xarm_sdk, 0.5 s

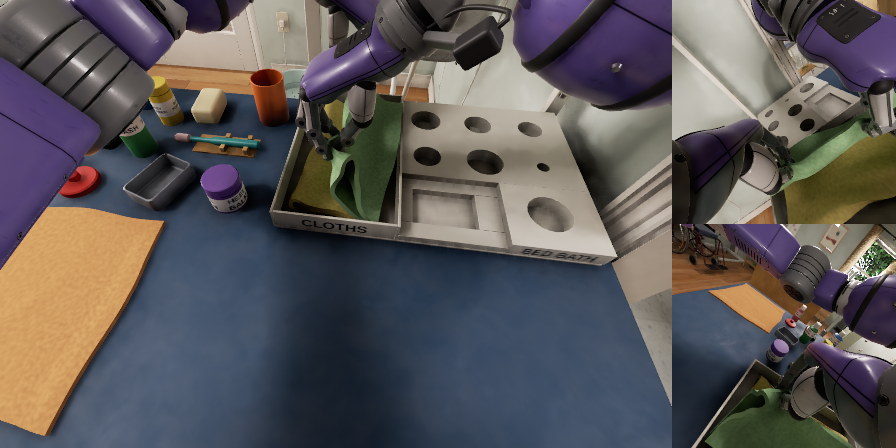R 480 48 102, 0 0 -100, 2 100 0, 0, tips 12 46 121, 23 57 126, 4 62 125, -13 53 122. L 636 41 103, 0 0 -100, 2 100 0, 0, tips 19 -47 121, 27 -61 126, 4 -61 125, -13 -55 122. Base. Head 8 56. Camera 198 10 354, 55 8 -83, 14 -99 0
right.set_servo_cartesian([479.9, 47.5, 102.0, 179.8, 0.1, 178.8])
right.set_gripper_position(0)
right.move_thumb(11.7, 45.6, 121.1)
right.move_index(22.6, 56.6, 125.8)
right.move_middle(4.2, 62.3, 125.4)
right.move_ring(-12.9, 53.2, 121.9)
left.set_servo_cartesian([635.6, 40.6, 103.2, -179.9, 0.0, 178.6])
left.set_gripper_position(0)
left.move_thumb(19.2, -47.4, 120.8)
left.move_index(26.5, -60.9, 126.1)
left.move_middle(4.2, -60.6, 124.6)
left.move_ring(-12.8, -54.8, 121.5)
base.move(0.0, 0.0, 0.0)
head.move(7.9, 56.0)

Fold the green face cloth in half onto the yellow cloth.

right.set_servo_cartesian([479.4, 59.3, 88.1, 180.1, 0.0, 179.6])
right.move_thumb(18.6, 70.5, 107.8)
right.move_index(19.4, 35.1, 115.5)
right.move_middle(4.7, 51.5, 121.0)
right.move_ring(-12.8, 52.8, 121.8)
left.set_servo_cartesian([635.6, 56.6, 89.9, -179.9, -0.1, 179.6])
left.move_thumb(19.2, -70.6, 107.7)
left.move_index(19.5, -39.9, 116.8)
left.move_middle(4.8, -53.1, 121.6)
left.move_ring(-12.8, -54.6, 121.5)
head.move(7.9, 55.9)
